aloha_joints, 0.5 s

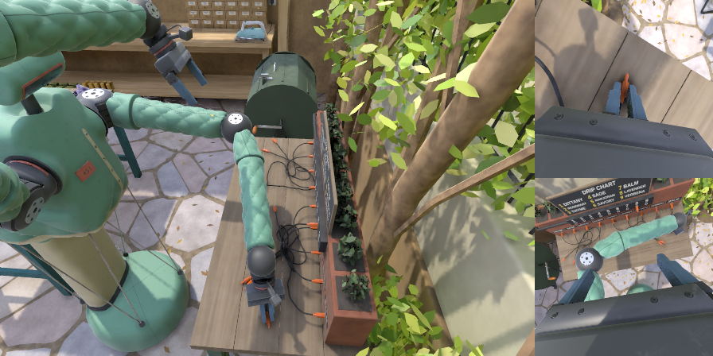R joints 154 25 -109 119 -65 73 84, 555 32 1381, 50 0 -87, 1 -100 0, 110. L joints 88 0 -106 77 88 -50 5, 778 -341 815, 11 -39 -92, -96 -28 0, 13. Torso joints 637. Base. Camera 817 -718 1761, -7 73 -68, 100 8 -1
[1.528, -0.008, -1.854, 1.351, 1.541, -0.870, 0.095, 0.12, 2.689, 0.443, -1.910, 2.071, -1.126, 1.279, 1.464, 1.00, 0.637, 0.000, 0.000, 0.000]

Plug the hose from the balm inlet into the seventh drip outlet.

[1.595, 0.038, -1.849, 1.427, 1.555, -0.888, 0.168, 0.00, 2.693, 0.442, -1.906, 2.062, -1.119, 1.286, 1.457, 1.00, 0.631, 0.000, 0.000, 0.000]
